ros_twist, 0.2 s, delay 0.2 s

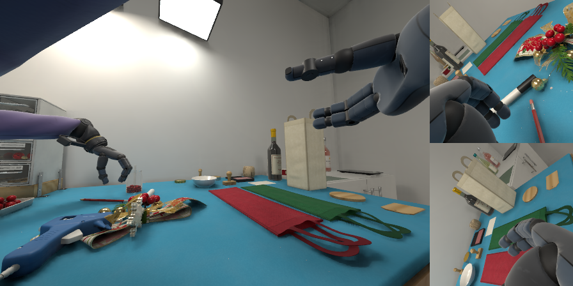R 503 -18 224, 47 88 -7, 79 -45 -40, 83, tips 17 -11 104, 26 92 107, 7 92 107. L 589 520 68, 5 -10 -99, -57 82 -11, 32, tips 17 -16 106, 26 -64 107, 7 -64 107. Camera 271 34 144, 92 37 8, 38 -93 0

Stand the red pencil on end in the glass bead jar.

right_twist: {linear: {x: -0.001, y: 0.002, z: 0.000}, angular: {x: 0.00, y: 0.00, z: 0.00}}
right_gripper: {position: 0.083}
right_thumb: {thumb_x: 0.000, thumb_y: 0.000, thumb_z: 0.000}
right_index: {index_x: 0.000, index_y: 0.000, index_z: 0.000}
right_middle: {middle_x: 0.000, middle_y: 0.000, middle_z: 0.000}
left_twist: {linear: {x: -0.082, y: 0.131, z: 0.015}, angular: {x: -0.17, y: -0.13, z: 0.04}}
left_gripper: {position: 0.032}
left_thumb: {thumb_x: 0.000, thumb_y: 0.000, thumb_z: 0.000}
left_index: {index_x: 0.000, index_y: 0.000, index_z: 0.000}
left_middle: {middle_x: 0.000, middle_y: 0.000, middle_z: 0.000}
